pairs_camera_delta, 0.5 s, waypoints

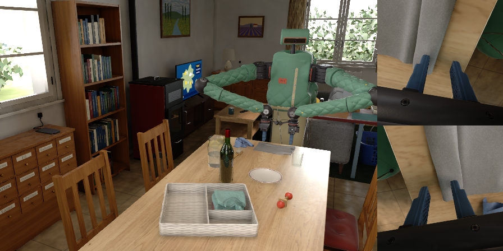R 546 95 2273, -1 96 27, -38 25 -89, 33. L 719 116 2206, -1 96 27, 38 -25 89, 33. Base. Camera 811, 0 -95 -30

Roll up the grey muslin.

R: position x=-1 y=+24 z=+7 rotation rx=-0.2 ry=+0.0 rz=+0.1 grip=-4 | L: position x=-3 y=+27 z=+0 rotation rx=-0.1 ry=+0.0 rz=+0.0 grip=-4 | base forward=+0 left=+0 turn_left=+0.0
